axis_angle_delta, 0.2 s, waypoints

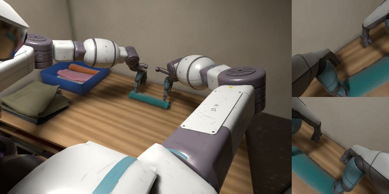R 930 -93 70, -12 5 -99, 99 12 -11, 88, tips 21 4 153, 29 113 155, 6 113 154. L 932 91 70, -11 -3 -99, -99 6 11, 89, tips 21 -3 153, 29 -113 155, 6 -112 154. Base. Camera 18 -248 683, 77 24 -58, 36 -93 9

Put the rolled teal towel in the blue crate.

right position: -0.6 -0.2 0.2; rotation: 0.42 -0.70 0.58 1.7; gripper: 8.9; thumb: 0.1 0.0 0.0; index: 0.0 0.0 0.0; middle: 0.0 0.0 0.0
left position: -0.6 0.0 0.2; rotation: 0.52 -0.57 0.64 2.3; gripper: 8.9; thumb: 0.1 0.0 0.0; index: 0.0 0.0 0.0; middle: 0.0 0.0 0.0
base: 0.0 0.0 0.0
